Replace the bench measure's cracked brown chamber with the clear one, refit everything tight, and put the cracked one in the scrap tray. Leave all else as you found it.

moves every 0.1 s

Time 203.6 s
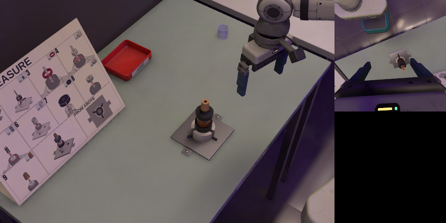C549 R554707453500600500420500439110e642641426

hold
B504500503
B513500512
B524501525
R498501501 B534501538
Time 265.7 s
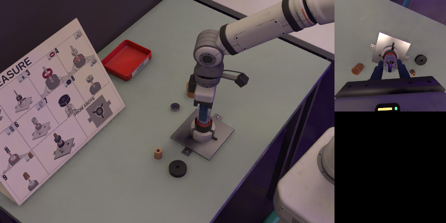C549 R524751466500600500480500402037e601644450

hold
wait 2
R500500500
R500502501
R500504501
R500505500
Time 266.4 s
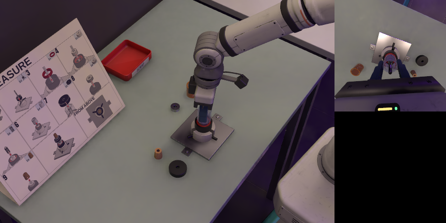C549 R524752466500600500480500402037e600644450

R500505500
R500505500
R500505500
hold
hold
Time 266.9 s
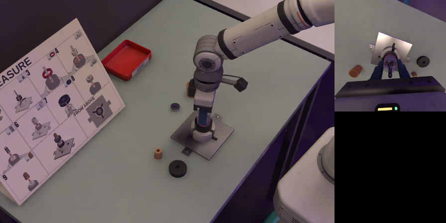C549 R524755466500600500480500402037e599644451

hold
R500500500500500500510
hold
hold
hold
R500495500
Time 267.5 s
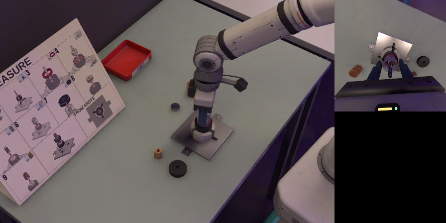C549 R524755466500600500480500402047e599644451

R500486500
R500474500
R500463500
R499460498
R497464495
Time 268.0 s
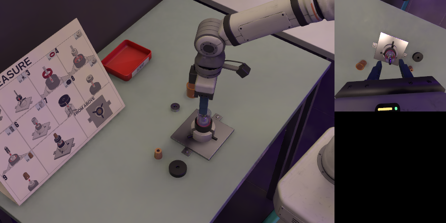C549 R524740466500600500480500402047e606643449

R491476486500500500517
R484490474
R478500464
R474505459
R474511458
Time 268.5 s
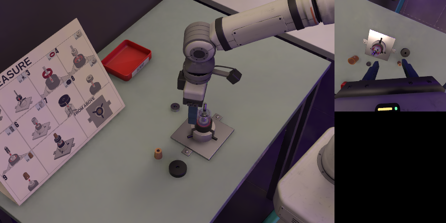C549 R515735451500600501480501402064e602644447

R476519460
R480530467
R486541477
R492547487
R497546495
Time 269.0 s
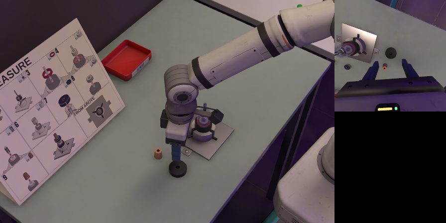C549 R506752436500600501480501402064e587648442

R500539499
R501527500
R500516500
hold
hold
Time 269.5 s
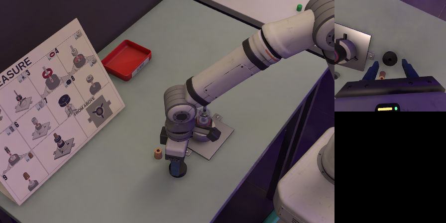C549 R506765435500600500480500402064e580651442

hold
hold
R500509501
R500517501
R500520501
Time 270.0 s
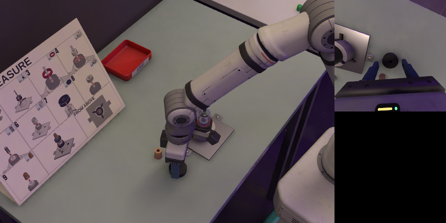C549 R506770436500600500480500402064e578652442

R500517500
R501510500
hold
R500500500
R500500500500500500476
hold
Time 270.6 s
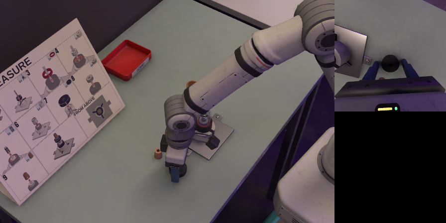C549 R506774436500600500480500402062e575654442

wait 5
R500500500500500500490
hold
hold
hold
hold
R500491500
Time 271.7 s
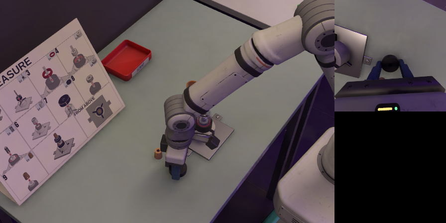C549 R506773436500600500480500402048e575654442

R500480500
R500466500
R500457500
R500451501
R502450503
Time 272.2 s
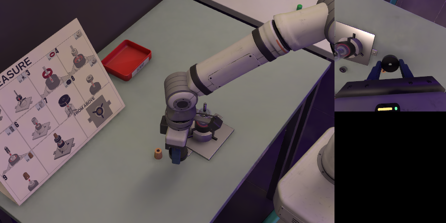C549 R506753436499600500480500402048e585649442

R506452509
R511456518
R517466528
R522477537
R526488542
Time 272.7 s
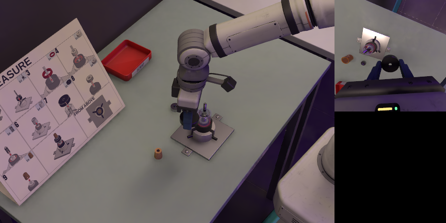C549 R514734450499600500480500402048e600644446

R527495542
R524501537
R519505530
R512510519
R505513509
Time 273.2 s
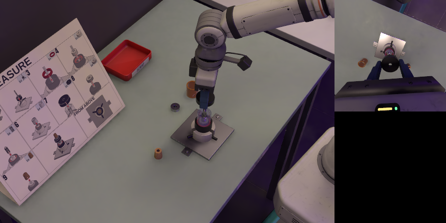C549 R524737466500600500480500402048e608642449

R501510503
hold
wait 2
R500500500
R501502500
R501504500
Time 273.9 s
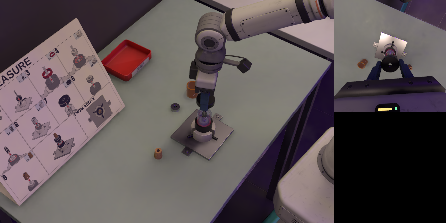C549 R524739466500600500480500402048e607642449

R500505500
R500506500
R500506500
R500505500
R500505500
